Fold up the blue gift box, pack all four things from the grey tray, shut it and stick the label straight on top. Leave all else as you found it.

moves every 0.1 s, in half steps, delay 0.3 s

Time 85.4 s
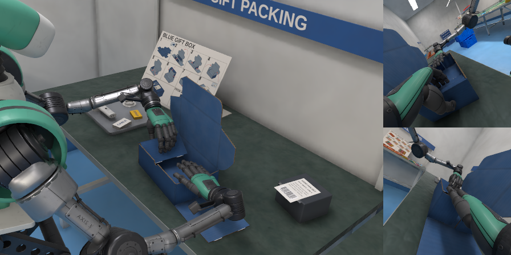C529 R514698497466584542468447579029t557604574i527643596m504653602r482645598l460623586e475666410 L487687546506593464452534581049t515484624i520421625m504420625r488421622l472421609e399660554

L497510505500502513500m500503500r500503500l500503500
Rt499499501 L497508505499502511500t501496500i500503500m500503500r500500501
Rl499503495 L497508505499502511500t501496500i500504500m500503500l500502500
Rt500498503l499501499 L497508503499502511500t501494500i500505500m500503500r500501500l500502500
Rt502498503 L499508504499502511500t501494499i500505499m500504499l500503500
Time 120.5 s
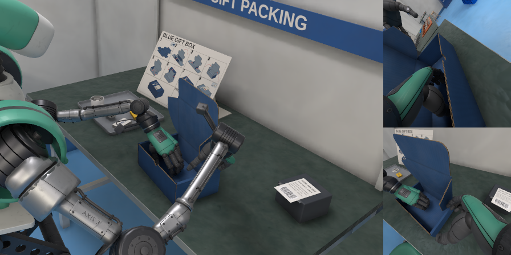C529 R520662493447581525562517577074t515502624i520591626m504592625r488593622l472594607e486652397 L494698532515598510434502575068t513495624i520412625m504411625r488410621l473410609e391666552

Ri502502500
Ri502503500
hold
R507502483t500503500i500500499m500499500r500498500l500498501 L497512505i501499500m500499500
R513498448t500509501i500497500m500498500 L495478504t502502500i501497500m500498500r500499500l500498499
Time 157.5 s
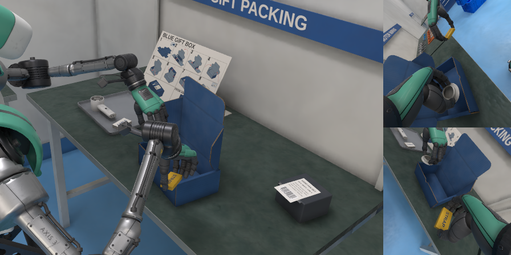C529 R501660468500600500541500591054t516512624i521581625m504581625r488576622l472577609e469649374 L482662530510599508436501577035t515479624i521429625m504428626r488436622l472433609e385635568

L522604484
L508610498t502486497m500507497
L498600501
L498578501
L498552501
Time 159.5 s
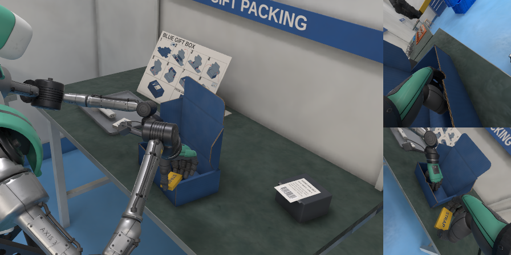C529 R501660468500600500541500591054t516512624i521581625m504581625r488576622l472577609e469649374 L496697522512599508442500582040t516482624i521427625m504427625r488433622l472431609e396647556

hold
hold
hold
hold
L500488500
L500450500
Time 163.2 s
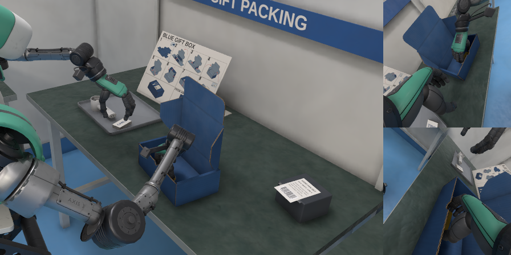C529 R496693519512599506454500589054t516512624i521581625m504581625r488576622l472577609e472657420 L452660550500600500400500508052t515487624i521420625m504420625r488419622l472417610e347625575

Rt500515498i500492499m500494499
Rt500507500i500496500m500497500
Rt500499500i500501500m500501500
Rt500499500i500501500r500501500l500501500
Rt500499500i500502500m500502500r500502500l500502500
Rt500499500i500502500m500502500r500503500l500503500
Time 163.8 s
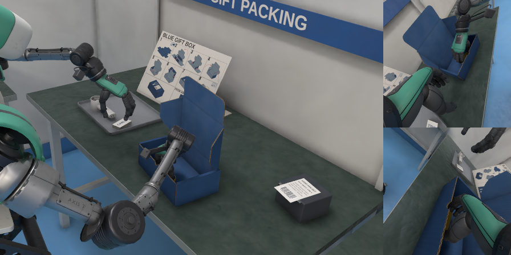C529 R496693519512599506454500589055t515511624i521582625m504582625r488576622l472577609e472657420 L452660550500600500400500508052t515487624i521420625m504420625r488419622l472417610e347625575

Rt500497500i500504500m500504500r500505500l500505500
Rt500493500i500506500m500506500r500512500l501509500
Rt500495500l500511499
hold
hold
Rl500501500
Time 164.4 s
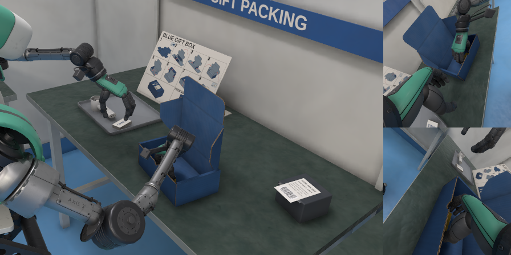C529 R496693519512599506454500589065t515507624i521587625m504587625r488582622l472584609e472657420 L452660550500600500400500508052t515487624i521420625m504420625r488419622l472417610e347625575

hold
R500470500
R500428500
R500398500 L500498500
R499392498
R501396485500500500500
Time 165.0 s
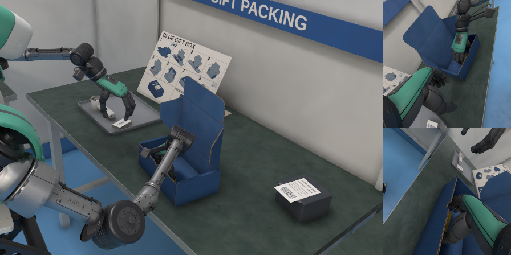C529 R496691519512599506454500589071t515504624i521590625m504590625r488589622l472592608e473657420 L452660550500600500400500508052t515487624i521420625m504420625r488419622l472417610e347625575

R502404466
R503430444500506500500
R506462429499512503500
R508488426499522504500
R506496433500532506500
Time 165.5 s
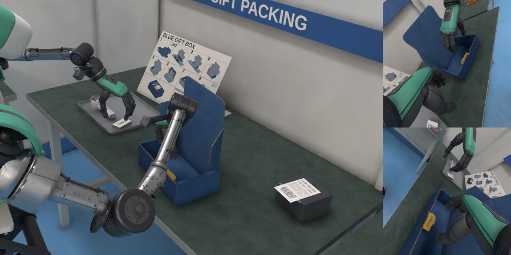C529 R496665516512599507454500589071t515504624i521590625m504590625r488589622l472591608e478649420 L452660550500600500400500508052t515487624i521420625m504420625r488419622l472417610e347625575

R504500440500536506500
R505500444498536507500
R505500444498538507500
R505500444500538506500
R504500442500536506500
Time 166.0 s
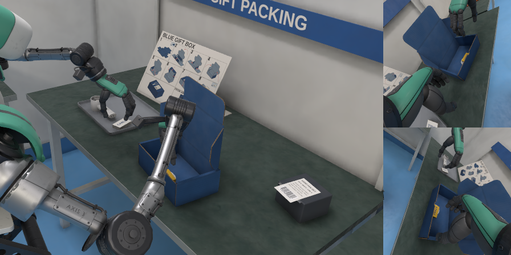C529 R498660498510599504475498597071t515504624i521590625m504590625r488589622l472591608e478651403 L452660550500600500400500508052t515487624i521420625m504420625r488419622l472417610e347625575

R506500441498536507500
R506500441498538507500
R504500442500538506500
R504500442500536506500
R505500444500536506500
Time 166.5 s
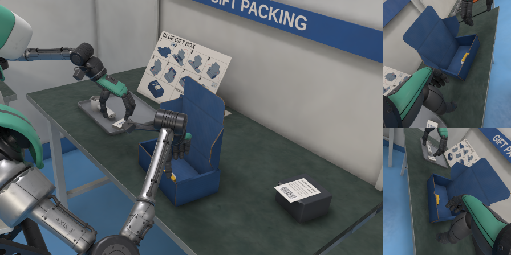C529 R499660483505600501509498600071t515504624i521590625m504590625r488589622l472591608e474651388 L452660550500600500400500508052t515487624i521420625m504420625r488419622l472417610e347625575

R504500459499526504500
hold
R501500497498502501500
R501500502
hold
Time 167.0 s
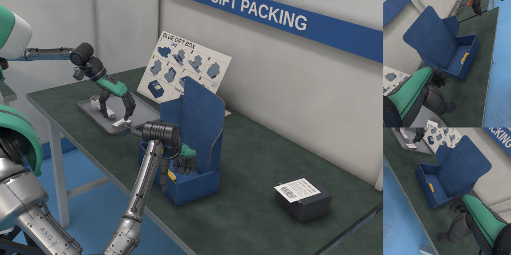C529 R501660468500600501540499592071t515504624i521590625m504590625r488589622l472591608e468649374 L452660550500600500400500508052t515487624i521420625m504420625r488419622l472417610e347625575

B500504505
B500514516
B499527531
L495502510499500498500 B498539544
B497547554
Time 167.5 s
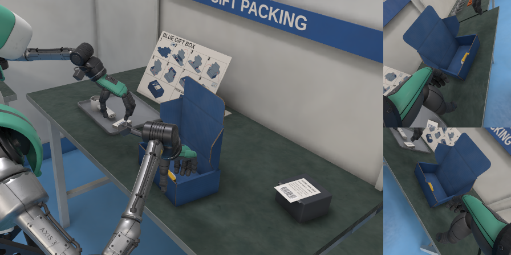C529 R501660469500600500541500591071t515504624i521590625m504590625r488589622l472591608e468649375 L452660550500600500400500507052t515487624i521420625m504420625r488419622l472417610e347625575

B496552560
B496554562
B496552560
B497546554
B498537544
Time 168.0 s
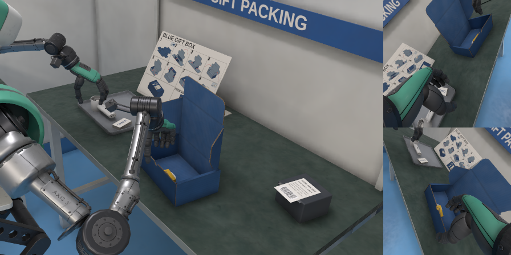C529 R484660506500600500525500597071t515504624i521590625m504590625r488589622l472591608e468649407 L422660578500600500400500491052t515487624i521420625m504420625r488419622l472417610e314625584

L503498495 B499526531
B499514517
hold
hold
hold
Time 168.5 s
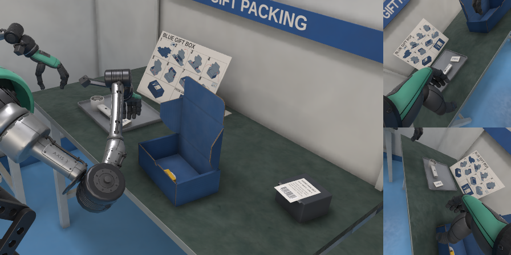C529 R458660542500600500507500600071t515504624i521590625m504590625r488589622l472591608e460649441 L384660602501600500404501473052t515487624i521420625m504420625r488419622l472417610e278624588

hold
hold
hold
hold
hold
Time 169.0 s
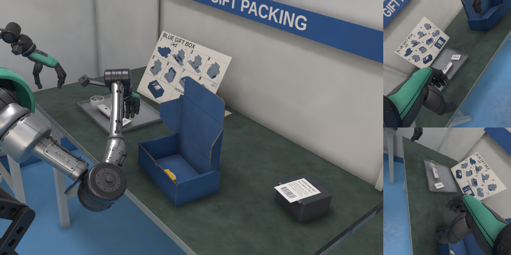C529 R458660542500600500507500600071t515504624i521590625m504590625r488589622l472591608e460649443 L384660602500600500404500472052t515487624i521420625m504420625r488419622l472417610e276625588

R496504541500510500500t500497500i500503500m500503500r500504500l500503499 L526504523501496496500t500502500i500497500m500497500r500497500l500497500
R490510587500520500500t500493500i500507500m500507500r500507500l500506498 L551508549504492492500t500508500i500492500m500491500r500492500l501495500
R488512611500522500500i500506500m500506500 L564510561503490491500t500508500i500492500r500492500l501495500
R487512609500524500500 L564510561503490491500i500494500
R488510605500524500500 L563508558505490490500l500497499
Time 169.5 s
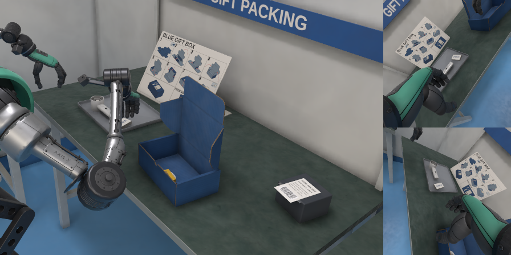C529 R457660545500600500509500600072t515503624i521590625m504590625r488590622l472592608e460650446 L385660603501600501404501471053t515487624i521420625m504420625r488419622l472417610e278626589

R487510603501524497500 L562508556505490490500
R488510605501524497500 L563508558505490488500
R488512607502524499500 L561512558505490488500
R488514607502524499500 L560520556507490489500
R487520603502524499500 L556528551507490489500e549514503
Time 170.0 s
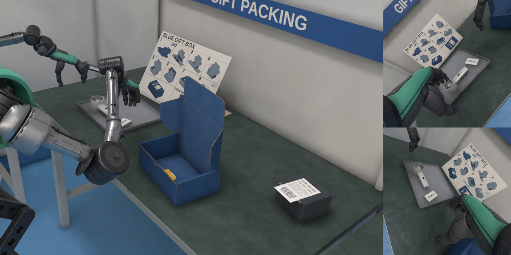C529 R454663570499600499528501596084t515497624i521596625m504596625r488596622l473596607e456653475 L400662618508600504407509464069t515495624i521411625m503412625r488411622l473411609e293633593

R488538594501524497500 L548542543505492490500
R489558577501520497500 L536556535503492491500
R494580548502514499500 L521572520504494492500
R498590520 L509576508
R499564503 L503552501
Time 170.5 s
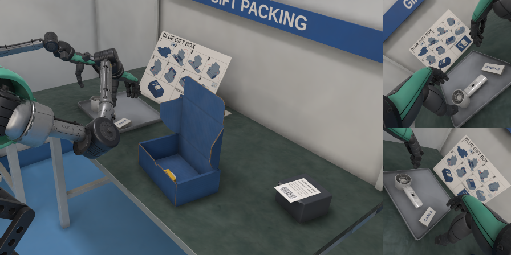C529 R450669600499600499550501587084t515497624i521596625m504596625r488596622l473596607e446649499 L417669634517598509412519456069t515495624i521411625m503411625r488411622l473411609e307638594

R499526498
hold
hold
R499520498 L500522500500498500500
R499542498 L500542500
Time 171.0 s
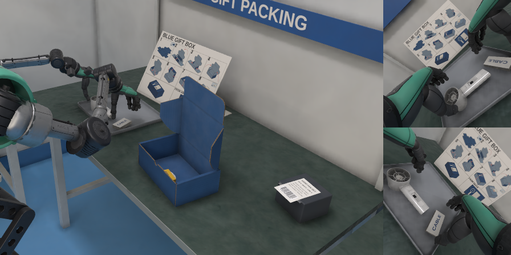C529 R449685606499600500555501584084t515497624i521596625m504596625r488596622l473596607e441653502 L420683637520597511414523454069t515495624i521411625m503411625r488411622l473411609e309644592

R499550498 L499550498500498500500
R499540498 L500542500
R499532498 L500532500
R499522498 L499522498
R498510501
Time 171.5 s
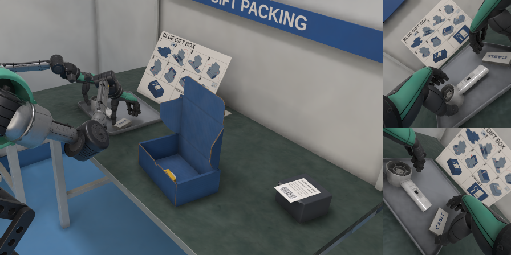C529 R449692606499600500555500584084t515497624i521596625m504596625r488596622l473596607e439655500 L420690637520597511415523453069t515495624i521411625m503411625r488411622l473411609e310646591

hold
hold
L500500500
Rt500503500i500497500m500497500r500497500l500497501 Lt500497500i500503500m501503500r500502500l500501500
Rt500505500i500495500m500495500r500495500l500495502 Lt500494500i500505500m501505500r500504500l499503500
